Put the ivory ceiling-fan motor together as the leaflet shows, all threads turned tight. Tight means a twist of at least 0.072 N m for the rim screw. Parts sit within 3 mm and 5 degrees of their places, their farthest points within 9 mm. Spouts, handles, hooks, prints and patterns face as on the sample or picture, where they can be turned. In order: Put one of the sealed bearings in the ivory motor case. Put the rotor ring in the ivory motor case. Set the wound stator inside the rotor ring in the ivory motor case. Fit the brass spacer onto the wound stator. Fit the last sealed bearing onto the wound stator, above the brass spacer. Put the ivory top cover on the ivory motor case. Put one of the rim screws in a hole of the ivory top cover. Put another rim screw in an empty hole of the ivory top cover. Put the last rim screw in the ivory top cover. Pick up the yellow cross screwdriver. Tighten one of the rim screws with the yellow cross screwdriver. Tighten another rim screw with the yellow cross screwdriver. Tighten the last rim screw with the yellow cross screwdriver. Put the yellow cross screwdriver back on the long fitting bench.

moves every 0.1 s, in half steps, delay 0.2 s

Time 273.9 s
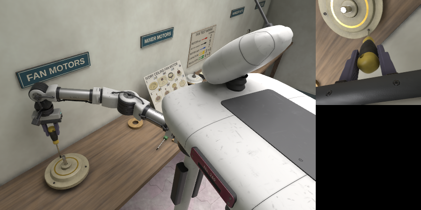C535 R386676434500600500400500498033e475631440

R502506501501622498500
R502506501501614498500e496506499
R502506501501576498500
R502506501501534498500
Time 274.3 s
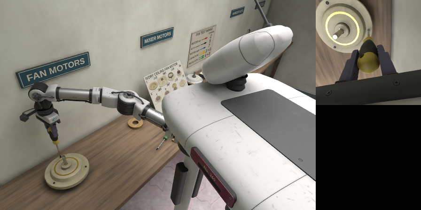C535 R386676434500600499431501572033e475631440

hold
hold
R502496501
R502488501499494497500
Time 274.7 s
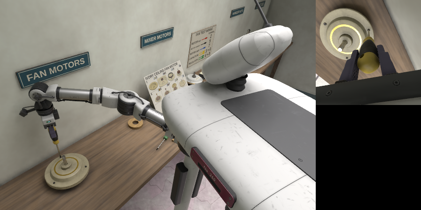C535 R386676434500600499449500586033e475632440

R502488501499456497500
R501492498501412498500
R500498500500386500500
R500498500500380500500
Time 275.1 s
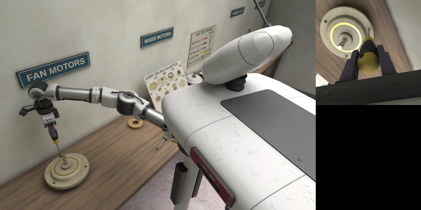C535 R386675434501600499434501575033e475631439

R499498502498380499500
R500498500498380499500
R500500500497380501500
R500502500499388502500
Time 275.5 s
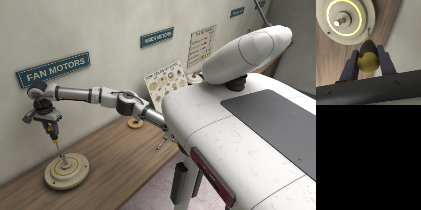C535 R386674434501600500400501502033e474631438

R500508500500426500500
R501514498500476500500
R500512500500540500500
R502504501500590500500
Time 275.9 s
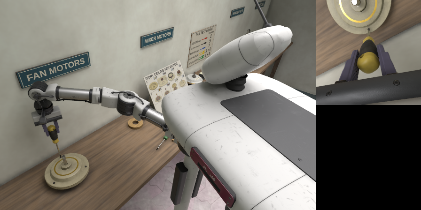C535 R386676434501600500418501443033e475632440

R500504500501616498500
R500504500501620498500
R502504501501622498500
R502504501501622498500
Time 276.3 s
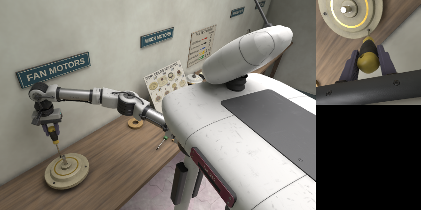C535 R386676434500600500400500498033e475632440

R502506501501622498500
R502504501501612496500
R502496501
R502488501501508498500
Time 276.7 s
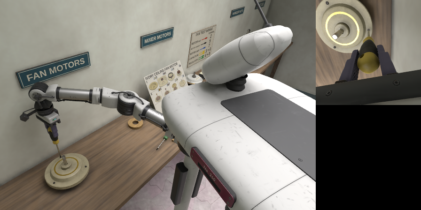C535 R386676434500600499431500572033e475631440

R503488499501448498500
R503492499501410498500
R501498498498392499500
R499500502498388499500
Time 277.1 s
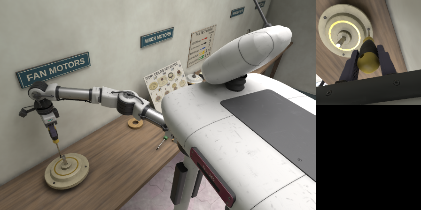C535 R386675434501600500427501569033e475631439

R499500502497388501500
R500498500499388502500
R500498500499388502500
R500500500500394500500
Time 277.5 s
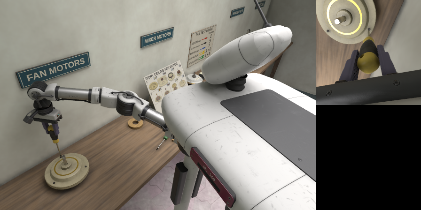C535 R386675434501600500400501499033e475631439

R500508500500430500500
R501514498500478500500
R500512500500542500500
R500506500501590498500
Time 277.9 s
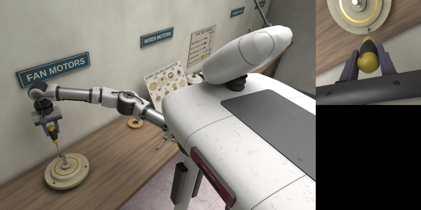C535 R386676434500600500418500443033e475632440

R500506500501614498500
R500506500501620498500
R502506501501622498500
R502506501501622498500
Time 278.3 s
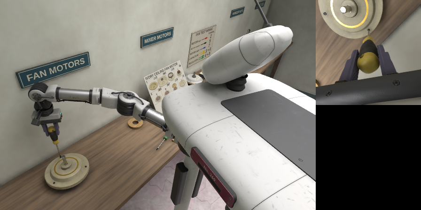C535 R386676434500600500400500498033e475632439

R502506501501622498500
R502504501501612498500
R502496501
R502490501501506498500
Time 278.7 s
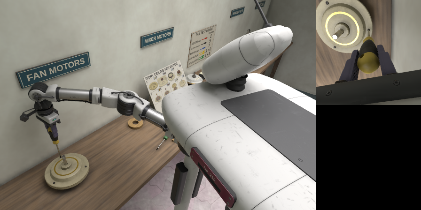C535 R386676434500600499431501572033e475631440

R502488501501448498500
R503492499501410498500
R501496498498392499500
R500500500498388499500
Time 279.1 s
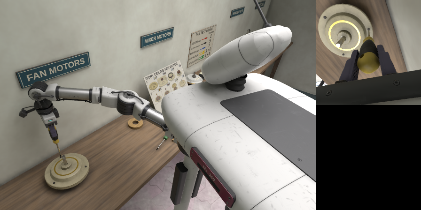C535 R386675434501600500427501569033e475631439

R499500502497388501500
R500500500499388502500
R500498500500388500500
R500500500500394500500
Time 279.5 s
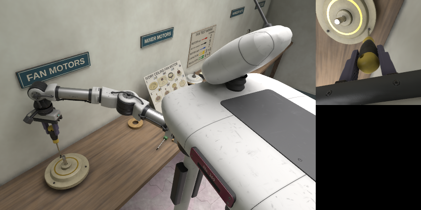C535 R386675434501600500400501498033e475631440

R500508500498430499500
R500514500500478500500
R500512500500542500500
R500506500501590498500
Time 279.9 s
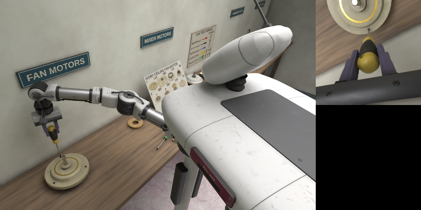C535 R386676434500600500418500443033e475632440

R500506500501616498500
R500506500503620499500
R502506501501622498500
R502506501501622498500
